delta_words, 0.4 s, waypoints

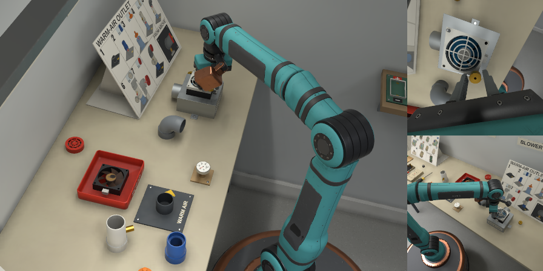R 117 1213 1417, 0 100 0, 96 0 29, 34. Camera 1326, 6 71 70, 100 -8 0

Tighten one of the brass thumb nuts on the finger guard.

R right 0 cw 11 close 34
